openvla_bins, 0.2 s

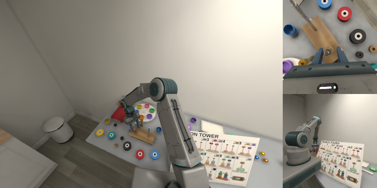R -41 263 793, 28 91 30, -80 39 -46, 42. Base. Camera 779, 0 -76 -65

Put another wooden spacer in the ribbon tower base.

130 104 105 128 128 128 97 128 128 128
